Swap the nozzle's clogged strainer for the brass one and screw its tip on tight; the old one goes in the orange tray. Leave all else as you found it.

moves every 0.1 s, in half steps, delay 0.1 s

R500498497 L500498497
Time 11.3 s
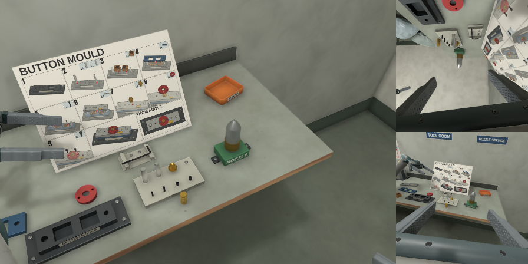C547 R577610302442532575581506559128e602664215 L422637376589535529463516591128e340667295

B501498502
B502492508
B504483516
B506474524
B509466531
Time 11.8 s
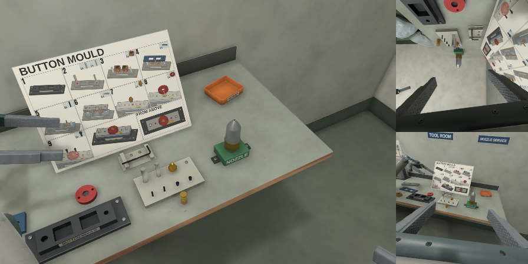C547 R579610305440532573579506562128e606663217 L421638374588535532460517590128e342667292

B511459538
B513453545
B514447551
B516442556
B518438560
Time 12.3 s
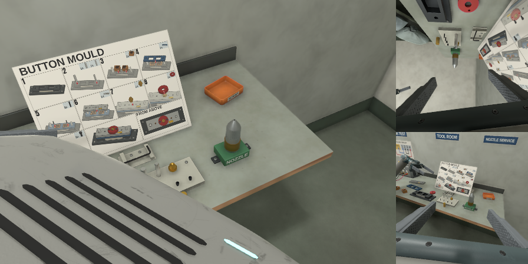C547 R594610324428532561566506575128e637663244 L426637364580535548444517581128e364667267

L503498500 B519435563
B520433564
B520431566
B520431566
B520432565
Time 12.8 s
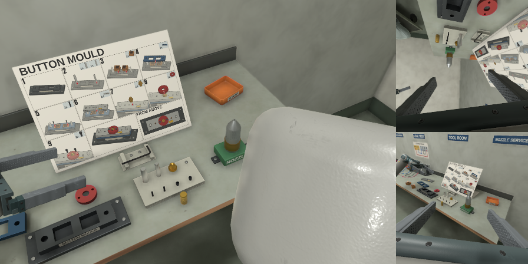C547 R606610350416532544548506587128e662663277 L434637353568535564428517568128e390667247

B519435563
B518438560
R497498498 B517442556
B515446551
B513452546
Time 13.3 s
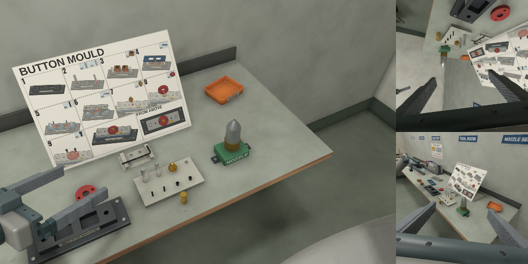C547 R612610379408532524528506596128e683663321 L444637343552535578415516550128e425667230

B511459540
B509466533
B506474525
B504482517
B502490509
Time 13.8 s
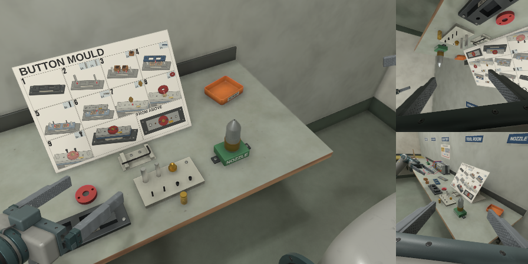C547 R613610396406532512515506599128e691663350 L450637339542536583409516539128e448667223

hold
hold
hold
hold
hold
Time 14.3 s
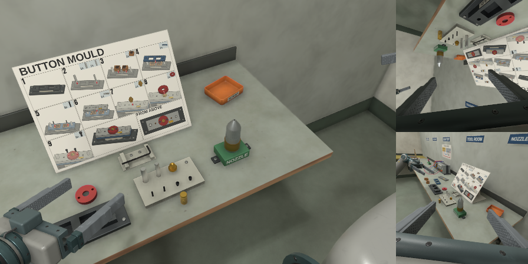C547 R612610397406532512514506599128e692663353 L450637338541535584409517538128e451667223

R496502509497504493497 L519502515495502504497
R490502522495508487492 L536504532489506509493
R479506537493514475500 L559508556481510516500
R474510550490518469494 L574512572475512522495
R472514558490520466500 L583514580473514525500e406434596
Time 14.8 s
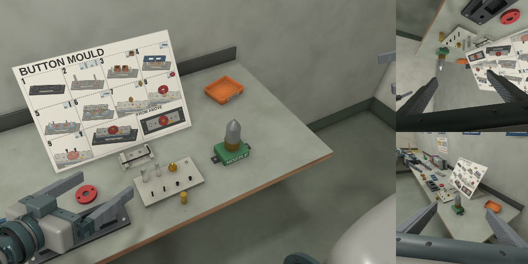C547 R610611401410540515519508598114e695659356 L456638344542543580410514540116e446664226

R470514560490522466494 L586512580473514525495e411434621
R470516560490522466500 L583512577473512525500e426446644
R469518559490522466500 L580510573473512525500e450464670
R470520557489520468492 L578508569473512525495e473478686
R472522554491520471500 L572506565475512522500e495490685
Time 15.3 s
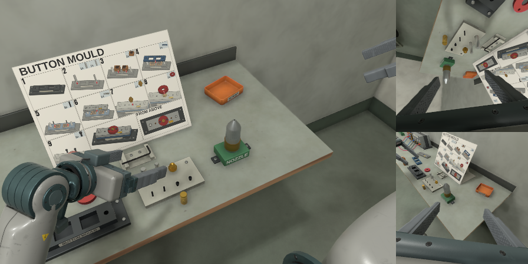C547 R604614413424561522535509593100e704637367 L472641360540564566412508546106e430653249

R476522552491518474500 L566504559478512521500e507486671
R478524548493516475491e483428556 L561502552480510518495
R475528553493516475500e441480578 L564502555479510520500
R466536559492518473500e406516596 L571502559476512520500e521456659
R456546569492518470489 L578504567474514523495e515430660
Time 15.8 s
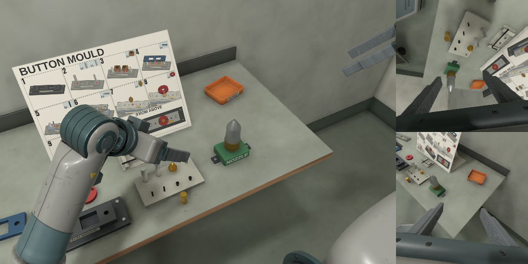C547 R599620423440576526547507588091e705617378 L486643372534578552414503552101e430650283

R448558578490520469500 L585502574472516527500e513394663
R443570582490518469491 L593502577468516529495e518368666
R439580580492516473500 L596500579467516530500e531348668
R439588577494514477492 L599500579467516530495e552338666
R444590570497510483500 L599498579467516530500e571334657
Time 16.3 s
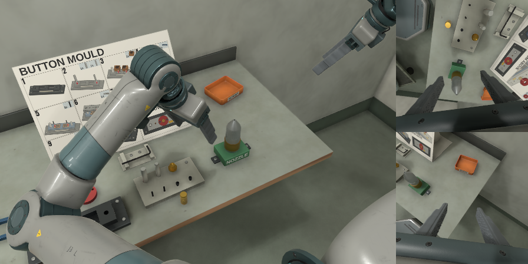C547 R588633439459588526558503582063e682623396 L503644388523592530420500560086e434630316

R449586559498508489497 L600496577467518530496e592334647
R458572546 L593494573468516529500e608344632
R470556533 L585494567470514525500e616366613
R480534518e482518502 L568494553476512520500e609398588
R491518506501500498500e492512501 L551494538482508515500e589428562
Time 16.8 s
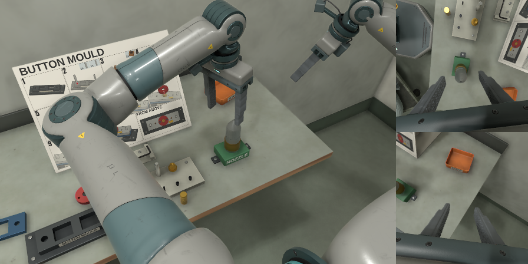C547 R580648450466591525561501579060e668629401 L522644403505600506428500569082e452599344

L531494522491506509500e559458538
R497498498e499496502 L515494510497502505497e531478519
Re494504501
L501498498
hold
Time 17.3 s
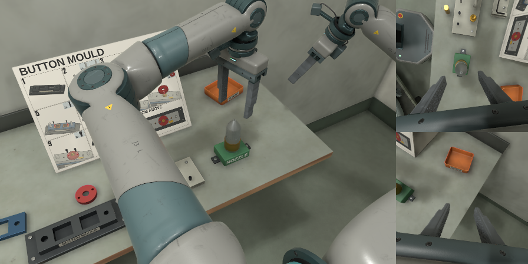C547 R579649451467591526561500579060e668630401 L527643407499600500430500571079e463589352

hold
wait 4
R499496494 L498498496
R497496493 L496496495
hold
hold
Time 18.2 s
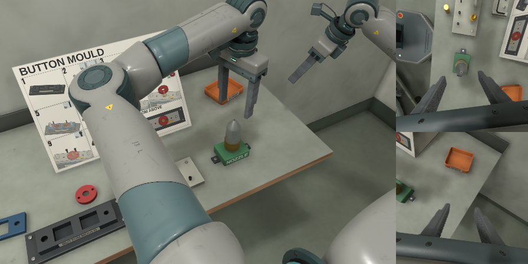C547 R579649451467591526561500579060e667630401 L527643407500600500430500571079e463589352

hold
hold
L501498496501540498500
L503498495500580497500
L503498495500614497500
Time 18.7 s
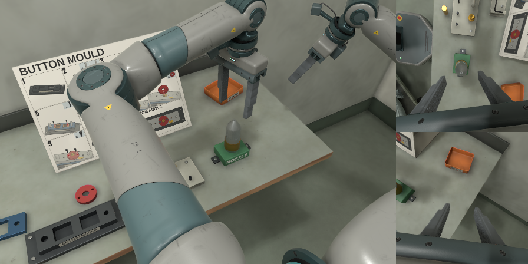C547 R579649451467591526561500579060e667630402 L527643407500600500437500577079e463589352

L502498497500626500500
L502498497500630500500
L500498497502632501500
L500498497500632500500
L500498497500632500500
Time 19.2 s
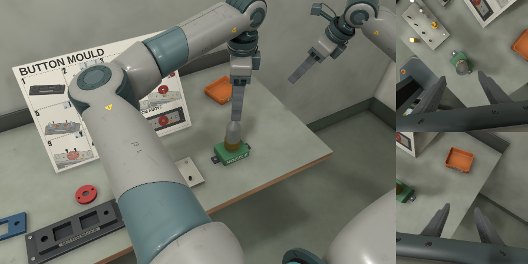C547 R579649451467591526561500579060e667630402 L528643406500600500517500599079e463589352

L500498497500632500500
L500498497500632500500
L500498497501632498500
L500498497501632498500
L498498496500632500500
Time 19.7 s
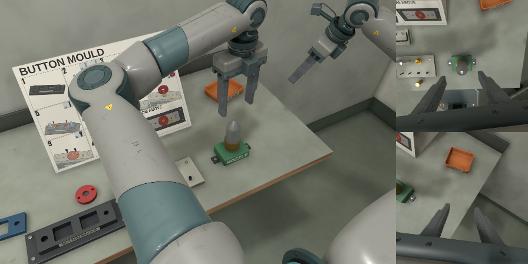C547 R579649451467591526561500579060e667630402 L528643406501600500592500540079e463589352

L498502496502628501497
L500520497502608501500
L500544497500584500494
L500572497500566500500
L498590496500556500495
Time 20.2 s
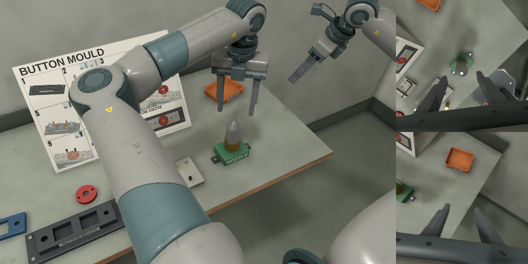C547 R579649451467591526561500579060e667630402 L528647406500600500597500475072e463591352

L500596497500552500500
L500588497500550500496
L500572497501550498500
L500552497503548500500
L500532497503536500500
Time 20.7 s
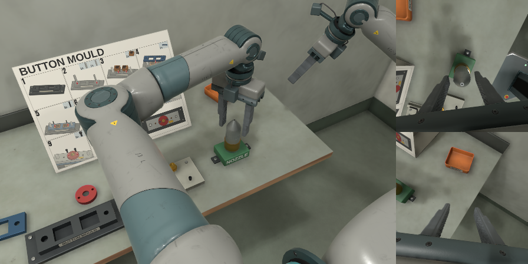C547 R579649451467591526561500579060e667630402 L528665406500600499580499440063e463602351

L500514497
L500504497500508500500
hold
hold
hold
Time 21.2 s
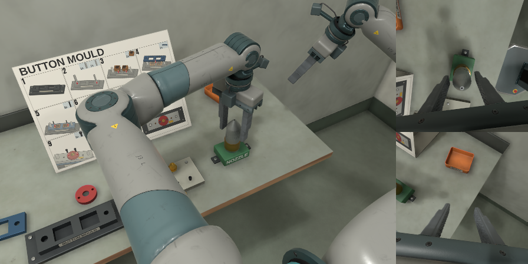C547 R579649451467591526561500579060e667630402 L528667406500600500574500433063e463603351

L500498497500500500487
L500498497502500501460
L500498497502500501460
L500498497502500501490
L500498497500500500490
L500498497500492500490
L500498497500454500500
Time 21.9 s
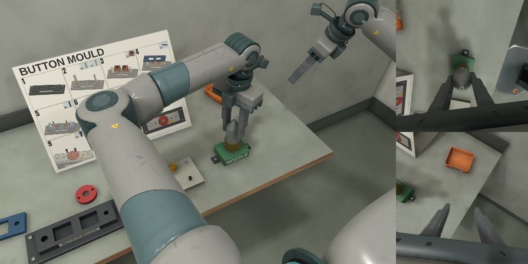C547 R579649451467591526561500579060e667630402 L528667406500600500574500433041e463602351

L500498497500408500500
L500498497500370500500
L500498497500352500500
L500498497500348500500e506524499
L500498497500346500500
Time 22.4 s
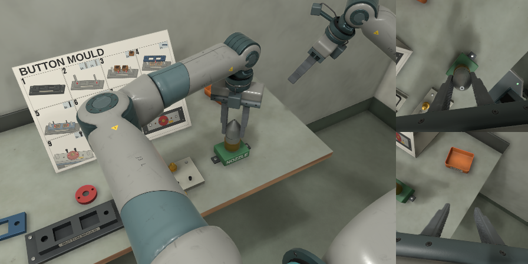C547 R579649451467591526561500579060e667630402 L528667406500600500599500484041e463604351

L500498497500346500500
L500498497500346500500
L500498497500346500500
L500498497500346500500
L500498497500346500500
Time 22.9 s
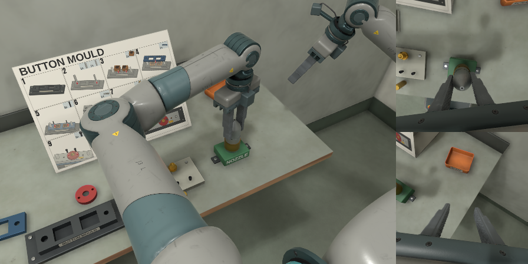C547 R579649451467591526561500579060e667630401 L528667406500600500564500577041e464608351

L500498497500346500500
L500498497500346500500
L500498497500346500500
L500498497500346500500e510530500
L500498497500346500500
